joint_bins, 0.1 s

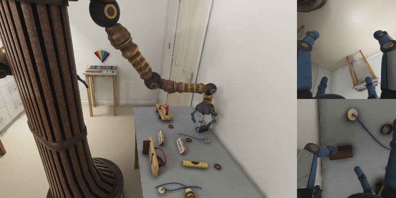R joints 17 34 33 57 -18 -86 -142, 645 -618 76, 0 0 -100, -14 99 0, 80, tips 0 -50 179, 145 0 158, 0 50 179, -144 0 160. L joints -8 -51 21 140 2 -76 -32, 239 424 164, 23 26 -94, -87 48 -8, 195, tips 0 110 179, 110 0 179, 0 -110 179, -110 0 179. Torso joints 579. Base. Camera -421 -852 757, 73 51 -45, 60 -80 6

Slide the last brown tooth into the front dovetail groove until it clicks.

131 130 127 119 127 135 129 104 128 128 128 128 128 128 128 128 128 128 128 128 128 128 128 128 128 128 128 255 128 128 128 128 128 128 128 128 128 128 128 128 128 128 128 128
